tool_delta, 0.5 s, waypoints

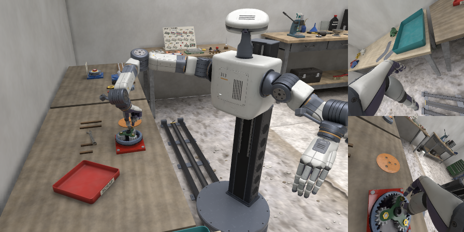R -221 615 1172, 0 100 0, 39 0 92, 7, tips 15 31 125, 16 62 125, 6 44 74, -10 40 66, -21 39 59. L 391 518 622, 0 100 0, 72 0 69, 96, tips 15 12 123, 21 -106 124, 4 -106 125, -13 -107 122, -28 -104 102. Base. Camera 705, 0 44 90, 100 1 0

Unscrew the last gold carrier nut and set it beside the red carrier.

R500500509500500602501t500501499i499500500m500500499r500500500l500500500 L500500500 B500500500
